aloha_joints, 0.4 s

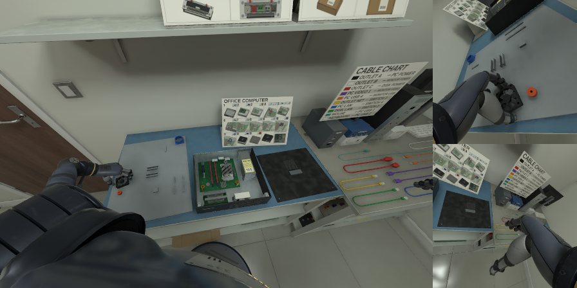R joints 82 101 -73 129 -101 64 -149, 410 -410 374, 0 0 -100, 100 0 0, 96, tips 15 -12 123, 21 106 124, 4 106 125, -13 107 122, -28 104 102. L joints -19 45 38 59 86 -80 -99, 261 620 22, 0 0 -100, -74 67 0, 69, tips 15 -5 124, 24 -89 126, 6 -88 125, -10 -40 66, -21 -39 59. Torso joints 819. Base. Camera 122 28 727, 60 24 -76, 37 -93 0
[-0.340, 0.778, 0.658, 1.028, 1.497, -1.399, -1.725, 0.72, 0.015, -0.005, 0.124, 0.024, -0.089, 0.126, 0.006, -0.088, 0.125, -0.010, -0.040, 0.066, -0.021, -0.039, 0.059, 1.439, 1.769, -1.274, 2.250, -1.766, 1.119, -2.593, 1.00, 0.015, -0.012, 0.123, 0.021, 0.106, 0.124, 0.004, 0.106, 0.125, -0.013, 0.107, 0.122, -0.028, 0.104, 0.102, 0.819, 0.000, 0.000, 0.000]

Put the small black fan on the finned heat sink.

[-0.341, 0.778, 0.658, 1.029, 1.497, -1.399, -1.724, 0.59, 0.015, -0.012, 0.124, 0.024, -0.083, 0.126, 0.006, -0.083, 0.125, -0.010, -0.040, 0.065, -0.022, -0.039, 0.059, 1.439, 1.770, -1.274, 2.250, -1.766, 1.119, -2.593, 1.00, 0.015, -0.012, 0.123, 0.021, 0.106, 0.124, 0.004, 0.106, 0.125, -0.013, 0.107, 0.122, -0.028, 0.104, 0.102, 0.819, 0.000, 0.000, 0.000]
